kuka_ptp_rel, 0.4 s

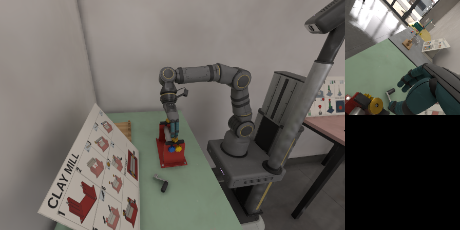R joints 2 12 4 82 38 85 -88, 447 119 180, -3 2 -100, 6 100 2, 30, tips 13 18 104, 18 61 105, 3 60 105. Torso joints 386. Base. Camera 567 614 536, -19 -85 -48, -98 19 5

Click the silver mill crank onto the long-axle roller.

PTP_REL {A1 -2.56, A2 11.91, A3 4.40, A4 -11.85, A5 -4.29, A6 10.93, A7 -14.21}
GRIP(29.6)
